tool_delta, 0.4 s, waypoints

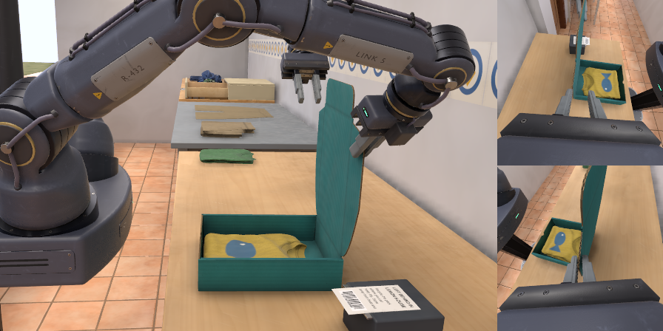R 198 173 815, -29 71 64, 91 0 41, 8. L 148 125 1158, 9 70 -70, -99 0 -12, 30. Base. Camera 458, 1 25 97, 100 -3 0

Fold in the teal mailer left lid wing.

R500502500504500496501 L499500499 B500500500
